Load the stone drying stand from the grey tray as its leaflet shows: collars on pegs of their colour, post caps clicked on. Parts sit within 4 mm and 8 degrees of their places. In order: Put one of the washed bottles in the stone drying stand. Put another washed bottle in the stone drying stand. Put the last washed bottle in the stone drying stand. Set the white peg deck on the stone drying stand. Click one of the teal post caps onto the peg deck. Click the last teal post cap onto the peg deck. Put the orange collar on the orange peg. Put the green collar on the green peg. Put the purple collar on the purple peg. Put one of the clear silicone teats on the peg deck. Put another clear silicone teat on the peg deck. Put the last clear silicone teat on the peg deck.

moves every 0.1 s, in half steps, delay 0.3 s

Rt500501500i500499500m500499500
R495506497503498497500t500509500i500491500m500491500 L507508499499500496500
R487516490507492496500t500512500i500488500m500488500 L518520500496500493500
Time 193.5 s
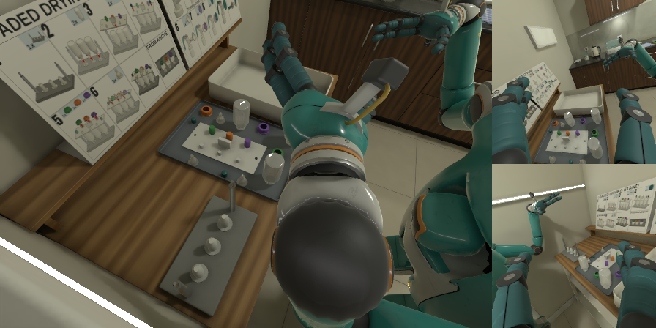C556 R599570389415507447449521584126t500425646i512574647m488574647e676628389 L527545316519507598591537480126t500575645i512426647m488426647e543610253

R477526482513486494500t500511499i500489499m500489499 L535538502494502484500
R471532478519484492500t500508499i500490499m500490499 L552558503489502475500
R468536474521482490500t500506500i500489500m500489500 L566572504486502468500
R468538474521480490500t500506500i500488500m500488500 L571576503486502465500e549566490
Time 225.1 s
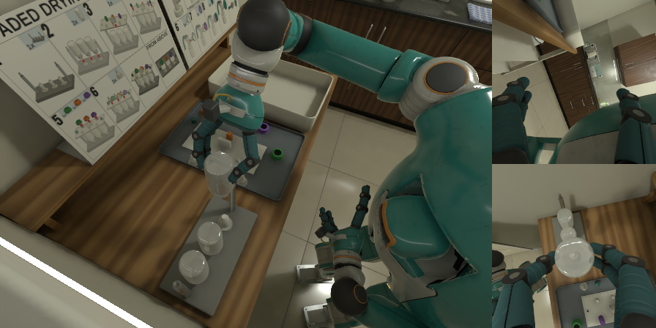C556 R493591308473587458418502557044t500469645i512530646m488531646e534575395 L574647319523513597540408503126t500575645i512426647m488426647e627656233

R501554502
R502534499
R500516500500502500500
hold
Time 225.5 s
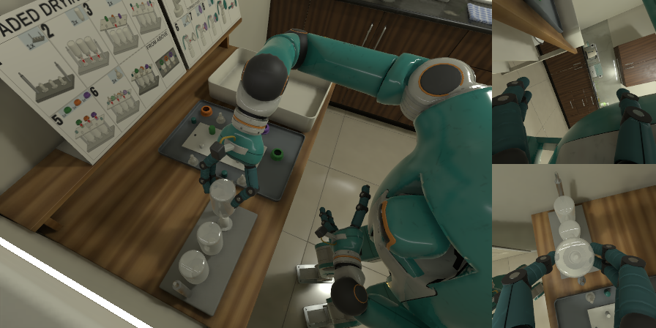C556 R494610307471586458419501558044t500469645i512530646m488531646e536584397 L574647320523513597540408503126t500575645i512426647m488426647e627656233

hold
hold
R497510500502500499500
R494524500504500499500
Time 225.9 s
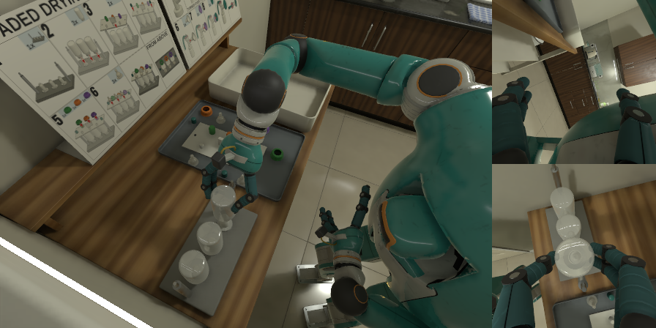C556 R494614307471586458419501559044t500469645i512530646m488531646e537586397 L574647320523513597540408503126t500575645i512426647m488426647e627656233

R497540500
R500548500
R500542500
R500534500
R500524500
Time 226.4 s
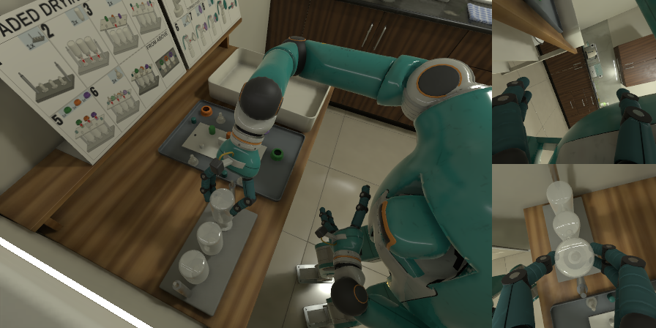C556 R493619307472587460419501559044t500469645i512530646m488531646e537588397 L574647319523513597540408503126t500575645i512426647m488426647e627656233

R500518500t500507499i500496499m500494499
R500512500t500502500i500499500m500498500
Rt500499500i500501500m500501500
Rt500498500i500502500m500502500
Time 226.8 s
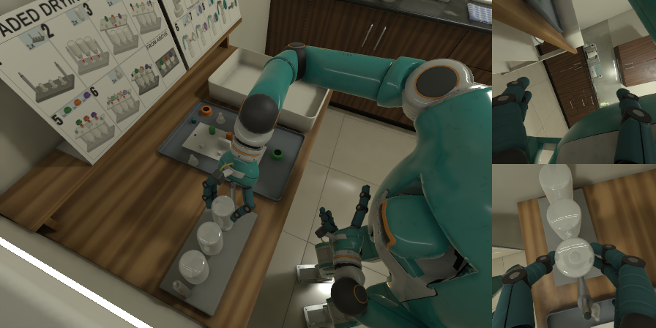C556 R493627307472587460419501559044t500469645i512530646m488531646e538592397 L574647320523513597540408503126t500575645i512426647m488426647e627656233

R500500500t500497500i500503500m500503500
Rt500496500i500504500m500504500
Rt500493500i500508500m500507500
hold
hold
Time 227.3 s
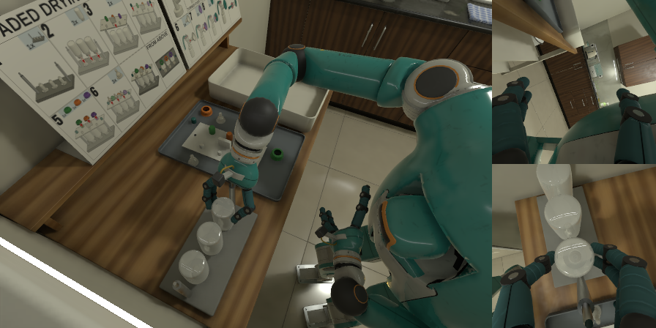C556 R493629307471587460419501559049t500466646i512532647m488533647e539593397 L574647320523513597540408503126t500575645i512426647m488426647e627656233

R500484500t500498500
R498466501
R492448506500506500500
R484440516500516500500t500504500i500496500m500496500
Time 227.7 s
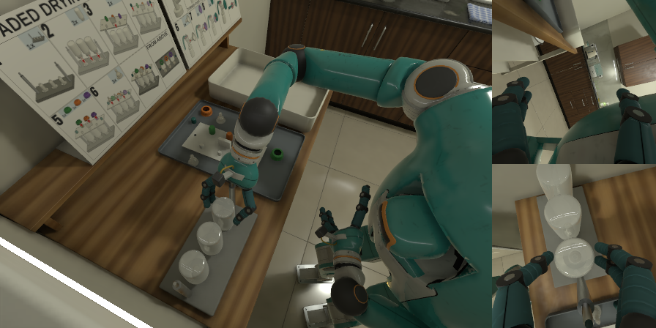C556 R493629307471587460419501559062t500460646i512539647m488540647e539593397 L574647320523513597540408503126t500575645i512426647m488426647e627656233

R477448532501526502500t500512500i500488500m500488500
R473462549501532502500t500512500i500488500m500488500
R475476560498536501500t500512500i500488500m500488500
R477484566498536501500t500512500i500488500m500488500
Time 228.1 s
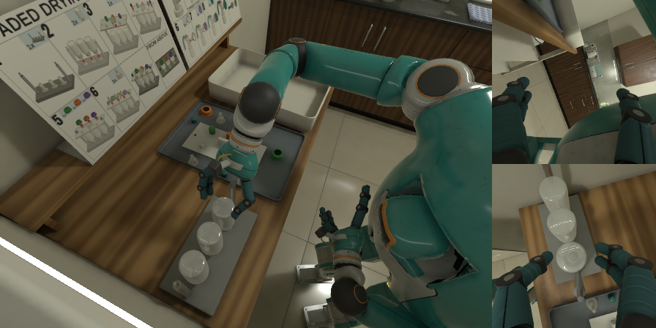C556 R492619308469587462422501563062t500460646i512539647m488540647e537588397 L574647320523513597540408503126t500575645i512426647m488426647e627656233

R482490569500536503500t500503499i500498499m500497499
R485492570501536502500t500507498i500495499m500495499
R490498569501536502500t500501500i500499500m500499500
R492502569500536503500t500504500i500497500m500497500
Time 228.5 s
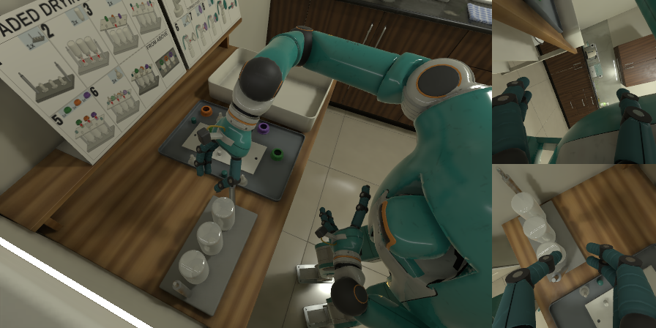C556 R486613321460587470441500581033t500475646i512524647m488525647e541583402 L574647320523513597540408503126t500575645i512426647m488426647e627656233

R497506571498536501500t500506499i500495499m500495499
R498508569500536500500t500500501i500500501m500499500
R501512570501536502500t500502500i500498500m500498500
R502516568501536502500t500498501i500500501
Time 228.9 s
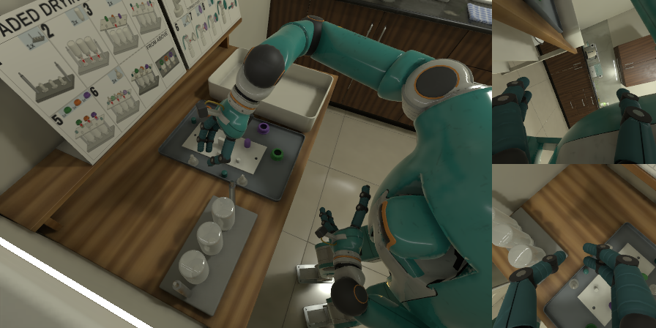C556 R484612336452586483465499594025t500479645i512521646m488521646e548580409 L574647319523513597540408503126t500575645i512426647m488426647e627656233

R507520567500536503500i500499500
R510524565500536503500
R513530562500536500500
R516536560500536500500
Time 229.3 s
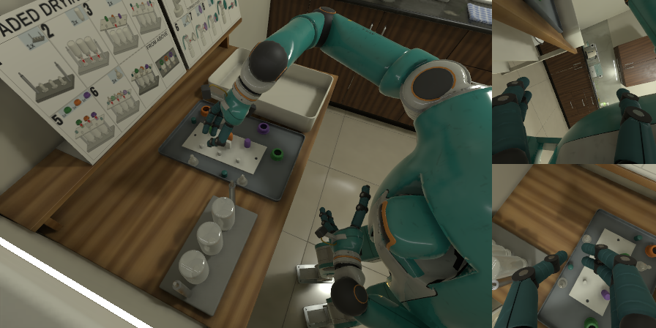C556 R484614351448585496491499600020t500482645i512519646m488519646e556577415 L574647320523513597540408503126t500575645i512426647m488426647e627656233

R518544553501536502500
R520550546501536502500
R520556533500532500500
R517556520498526501500
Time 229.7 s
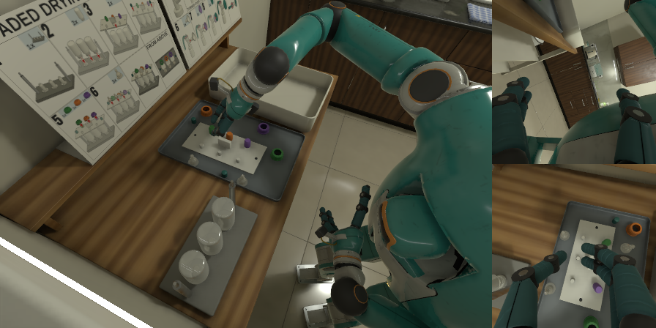C556 R487620365448585510518499598021t500481646i512519647m488518646e563575419 L574647320523513597540408503126t500575645i512426647m488426647e627656233

R511546509e502518499
R505532503500504500500e500506500
R501514502e499504498
hold
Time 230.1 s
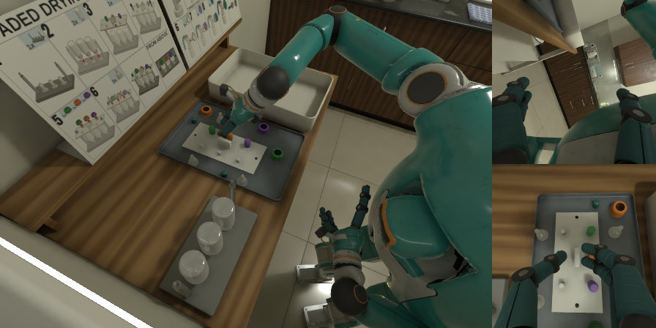C556 R491632373451584522540500591021t500481646i512519647m488518646e565579420 L574647320523513597540408503126t500575645i512426647m488426647e627656233

hold
hold
R500514500501502502500
R498530501
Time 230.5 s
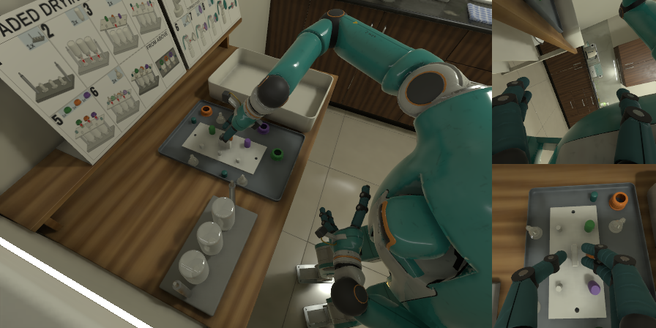C556 R491636374451584523542500591021t500481646i512519647m488518646e565580420 L574646320523513597540408503126t500575645i512426647m488426647e627656233

R498540501
R500542500t500502500i500498500m500498501
R500534500t500504499i500498499m500499500
R500524500t500503500i500497500m500498500
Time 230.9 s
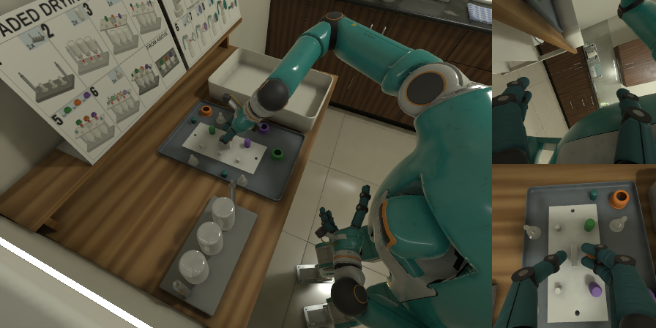C556 R491639374451584524543499590021t500481646i512519647m488518646e565583419 L574647320523513597540408503126t500575645i512426647m488426647e627656233

R500512500t500505500i500496500m500495500
R500506500
R500502500t500505500i500496500m500495500
Rt500499500i500496500m500495500
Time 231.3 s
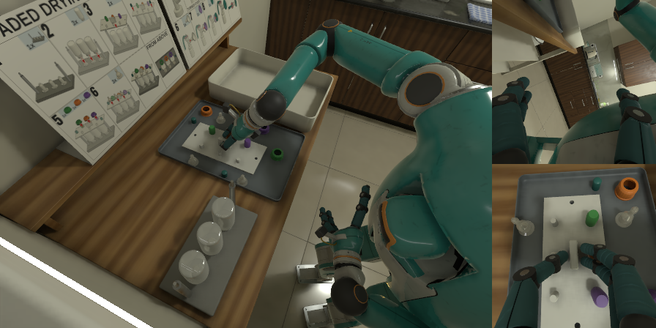C556 R491646374451584524543499590016t500483645i512517646m488517646e565587419 L574647320523513597540408503126t500575645i512426647m488426647e627656233

Rt500499500i500496500m500499500
Rt500505498i500498499m500496498
Rt500515494i500493497m500492496
Rt500521490i500488494m500486494
Rt500521489i500486493m500484493
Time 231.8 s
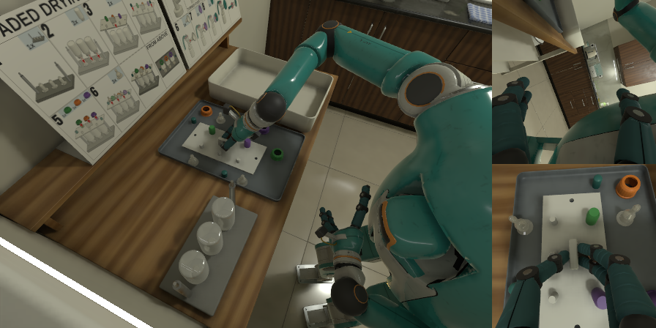C556 R491647374451584524543499590010t500485646i512512647m488512647e565587419 L574647320523513597540408503126t500575645i512426647m488426647e627656233

Ri500485494
R500496500t500520490
R500482500
R499464498
R496442495502492499500
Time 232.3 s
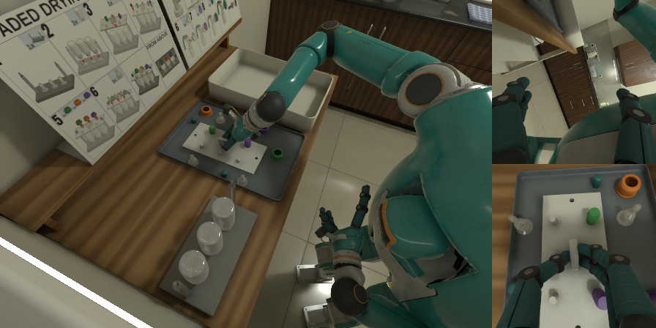C556 R491647374451584524543499590006t500489645i512512646m488512646e565587419 L574647320523513597540408503126t500575645i512426647m488426647e627656233

R491426492503484500500
R485424482501474502500
R481432469500466500500
R480438457500464500500
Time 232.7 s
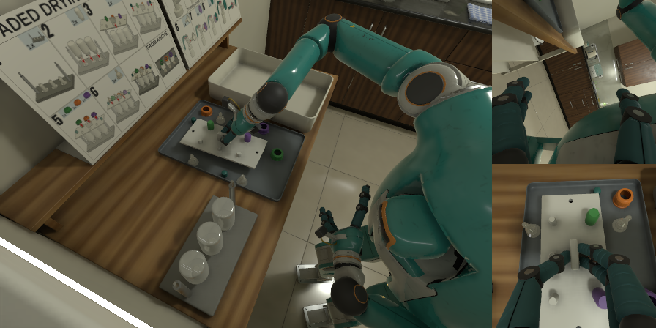C556 R490638373450584523539499592006t500489645i512512646m488512646e565583419 L574647320523513597540408503126t500575645i512426647m488426647e627656233

R478444448500464500500
R478450443502462499500
R481452440503462500500
R484456438501464502500
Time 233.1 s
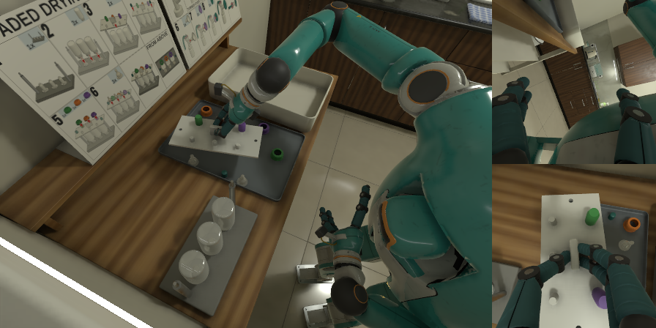C556 R486624366446583510516499599006t500489645i512512646m488512646e564576419 L574647320523513597540408503126t500575645i512426647m488426647e627656233

R486460433500464500500
R488464432500464500500
R491466430500462500500
R492468428500462500500
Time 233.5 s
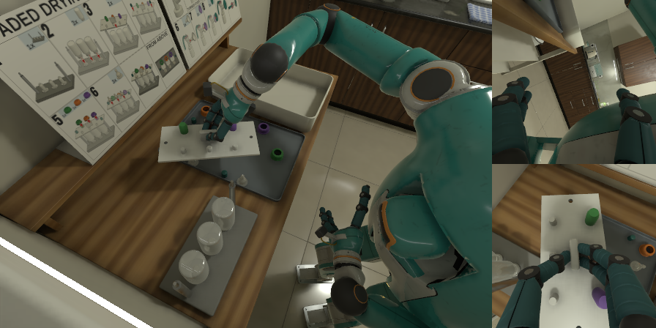C556 R482614352445584496489497599006t500489645i512512646m488512646e558576416 L574647320523513597540408503126t500575645i512426647m488426647e627656233

R494468427501464502500
R495472426501464502500t500519491i500484493
R498476426500464500500
R499478428500464500500
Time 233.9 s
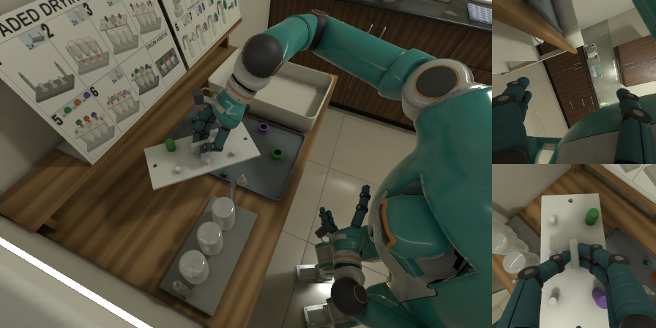C556 R480607336449584481461497592006t500489645i512512646m488512646e549578410 L574647320523513597540408503126t500575645i512426647m488426647e627656233

R502478425500462500500
R505482422500462500500
R508484423501464502500
R512488424501464502500
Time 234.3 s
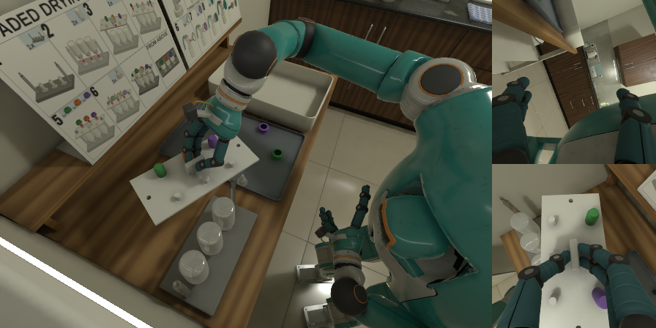C556 R480602320456584468438497578006t500489645i512512646m488512646e540579402 L574647320523513597540408503126t500575645i512426647m488426647e627656233

R515496425500464500500
R520508431500468500500
R525516443498474501500
R519522466498486501500
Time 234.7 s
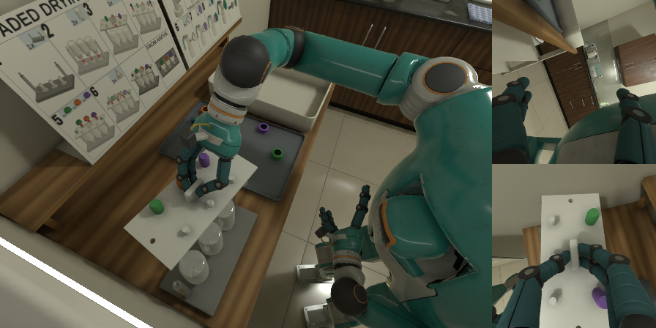C556 R482599303466584458419496558006t500489645i512512646m488512646e532579391 L574647320523513597540408503126t500575645i512426647m488426647e627656233

R510522487500496500500
R503512497
R500504500
hold
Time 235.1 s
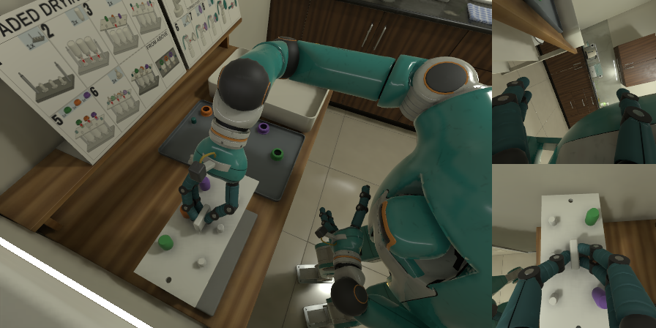C556 R486603293473584453411496545006t500489645i512512646m488512646e528582384 L574647319523513597540408503126t500575645i512426647m488426647e627656233

hold
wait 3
R501504502499498498500
R504508502497496500500
R503512503
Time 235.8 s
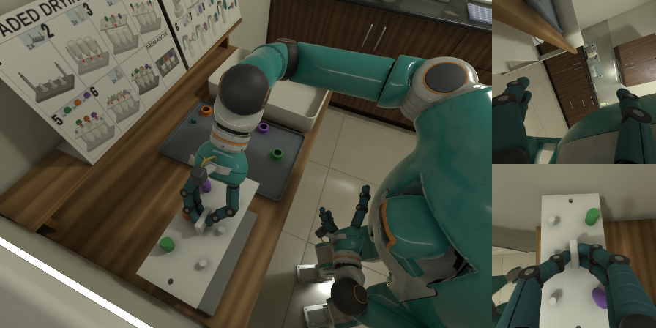C556 R487604293473584453411496545006t500489645i512512646m488512646e528583384 L574647320523513597540408503126t500575645i512426647m488426647e627656233

R501512502
R500514500
R502518499
R500520500
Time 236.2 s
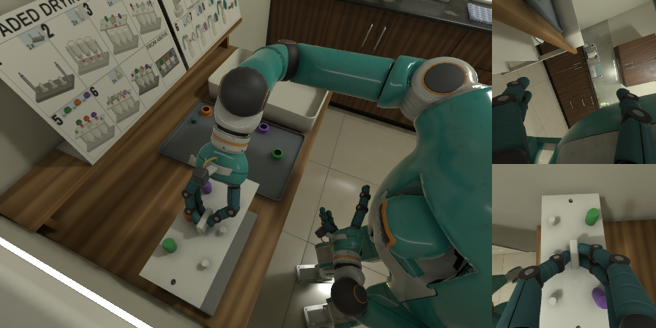C556 R487606293474584452410497544006t500489645i512512646m488512646e529584386 L574647320523513597540408503126t500575645i512426647m488426647e627656233

R500522500
R500518497
R500516497
hold
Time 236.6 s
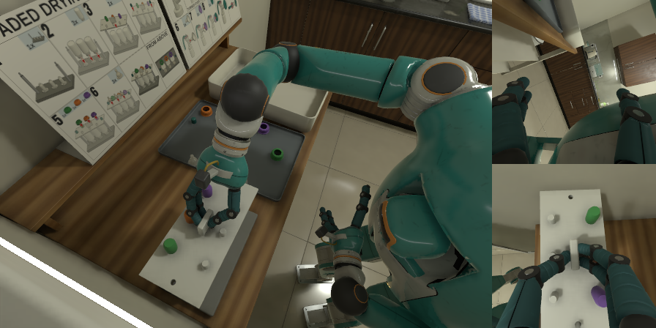C556 R487609293473583451410496544006t500489645i512512646m488512646e529586386 L575647320523513597540408503126t500575645i512426647m488426647e627656233

hold
R502510499
R502504499502498499500
R501500502
R501496502
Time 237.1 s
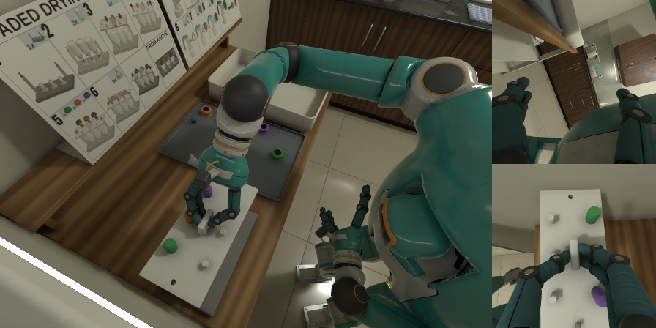C556 R487609293473583451410496544006t500489645i512512646m488512646e530586387 L575647320523513597539408503126t500575645i512426647m488426647e627656233

R503496500501500502500
hold
hold
hold
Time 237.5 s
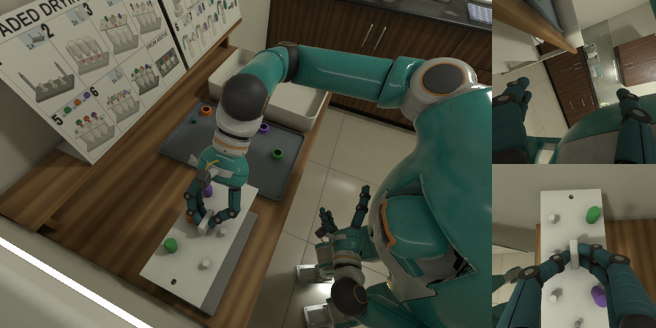C556 R487608293473583451410496543006t500489645i512512646m488512646e529586387 L574647319523513597539408503126t500575645i512426647m488426647e627656233

R498502501503498495500
R499506498505498491500
R497510497508500491500
R497514497510500494500
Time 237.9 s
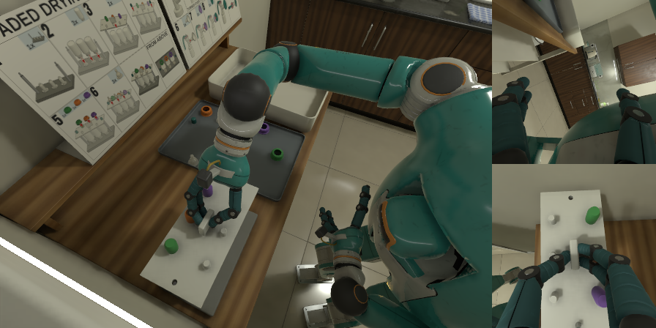C556 R487608293473583451410496543006t500489645i512512646m488512646e530586387 L574646320523513597540408503126t500575645i512426647m488426647e627656233

hold
hold
hold
Rt500509496i500491497m500491497
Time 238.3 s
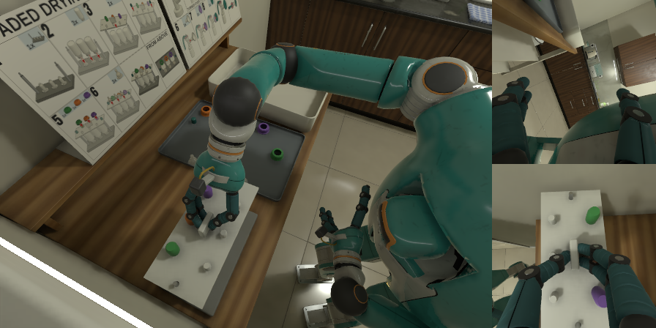C556 R487610293478587456409499542006t500489645i512512646m488512646e528585384 L574647320523513597540408503126t500575645i512426647m488426647e627656233

R500502500t500501500i500499500m500499500
Rt500499500i500501500m500501500
Rt500498500i500503500m500503500
R500500500t500498499i500503499m500503499
Ri500502500
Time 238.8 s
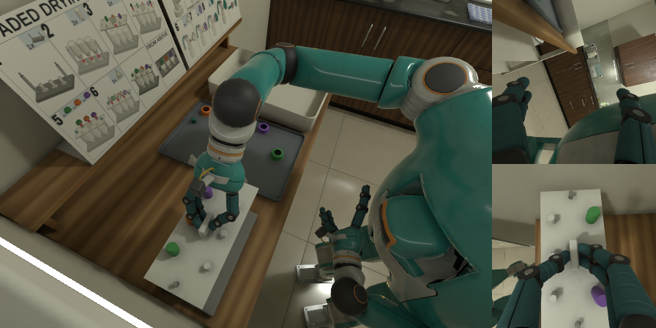C556 R487611293478587456409499543008t500487646i512513646m488513647e527585383 L574647320523513597540408503126t500575645i512426647m488426647e627656233

Rt500499500
Rt500498500m500501500
hold
Rt500498500
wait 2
R501484502
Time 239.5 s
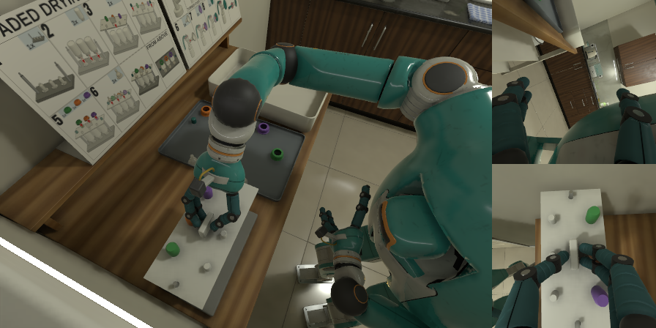C556 R487611293478587456409499542016t500483645i512516646m488516646e527585383 L574647320523513597540408503126t500575645i512426647m488426647e627656233

R500468503499502498500
R501464510499514496500
R501470517498528491500t500495500i500505500m500505500
R501476523495534488500
R501480526495534488500
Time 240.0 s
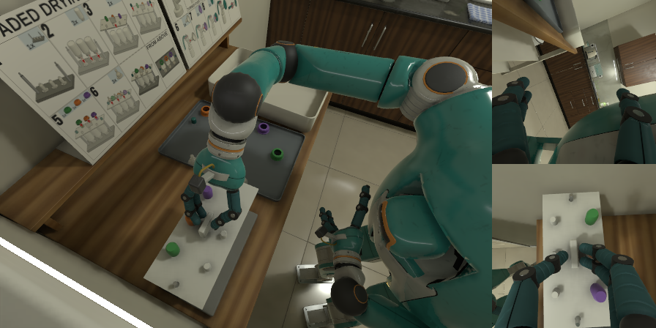C556 R487607293478587456410499543016t500483645i512516646m488516646e527583383 L574647320523513597540408503126t500575645i512426647m488426647e627656233

R502484530498534488500
R503486531498536488500i500501500
R501488533497536487500
R501492533495534488500
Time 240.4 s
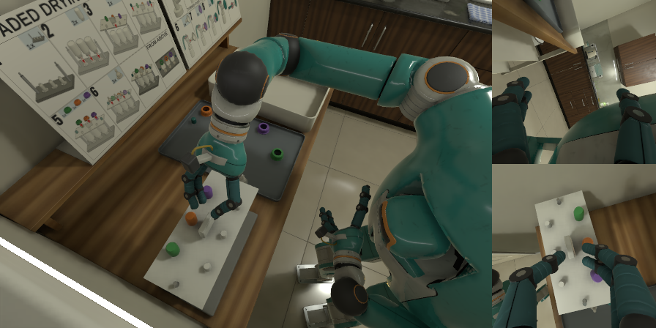C556 R487602298475588459422507562025t500478645i512520646m488520646e528580385 L574647320523513597540408503126t500575645i512426647m488426647e627656233

R501494533495534488500
R501496533498534488500
R501498533498536488500
R501498533498536488500
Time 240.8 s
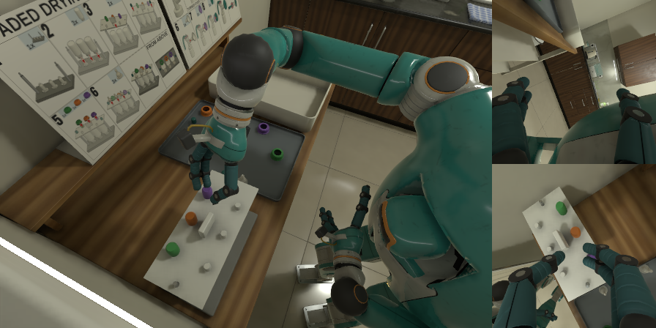C556 R488599305473589464442514580026t500478645i512521646m488521646e530577389 L574647320523513597540408503126t500575645i512426647m488426647e627656233

R503500534497534487500
R501502533495534488500
R501504533495536488500
R500506534498536488500
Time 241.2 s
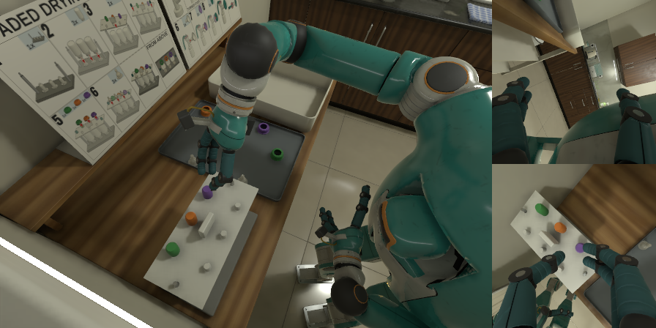C556 R488599312472591470466520592026t500478645i512521646m488521646e532576392 L574647320523513597540408503126t500575645i512426647m488426647e627656233

R501508533498534488500
R501508533498534488500
R501508533495534488500
R501512533495536488500
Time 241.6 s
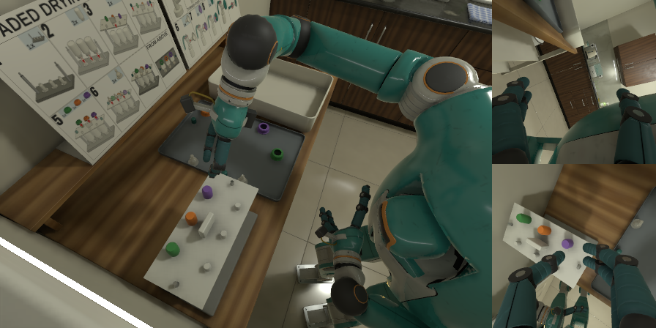C556 R489599319472593474493525597026t500478645i512521646m488521646e535575396 L574647320523513597540408503126t500575645i512426647m488426647e627656233

R500514531498536488500
R500514528498534488500
R500516528497534490500
R502518530495536488500
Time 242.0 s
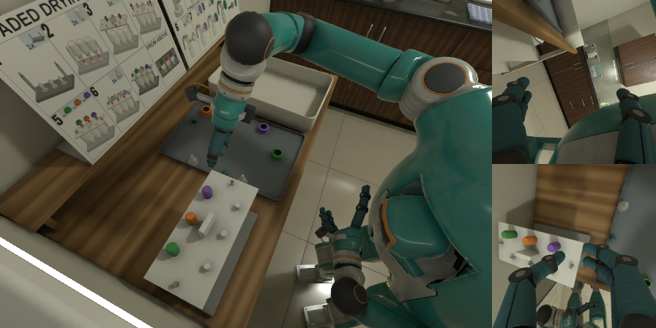C556 R489601327474594479520527594026t500478645i512521646m488521646e538575399 L574647320523513597540408503126t500575645i512426647m488426647e627656233

R500518528497534487500
R499520527498534488500
R501522526498536488500
R502524524497536490500
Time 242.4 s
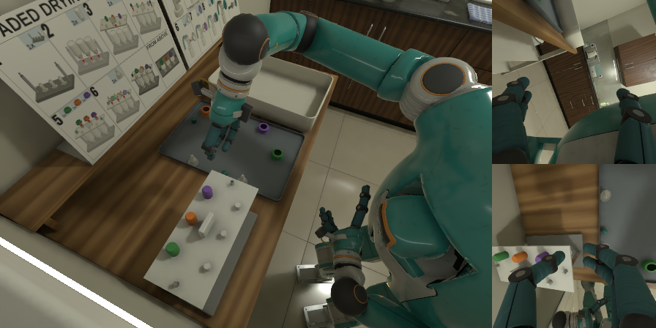C556 R489605333477596483546526585026t500478645i512521646m488521646e540575402 L574647320523513597540408503126t500575645i512426647m488426647e627656233

R501526523495534488500
R500526521497534487500
R500526518498534488500
R501530517498534488500
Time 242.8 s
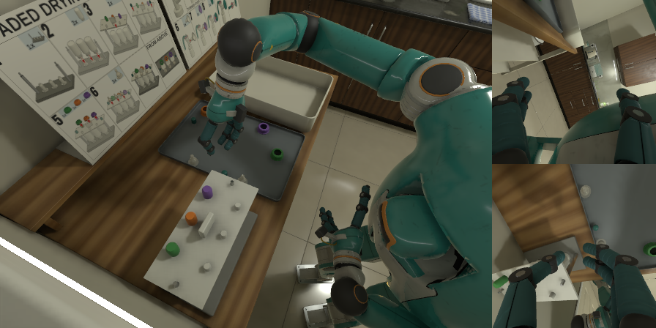C556 R490609339482597486569523569026t500478645i512521646m488521646e542576404 L574647319523513597540408503126t500575645i512426647m488426647e627656233

R501532517497536490500
R500530516497536490500
R500530513495534488500e505504503
R499532511495534488500
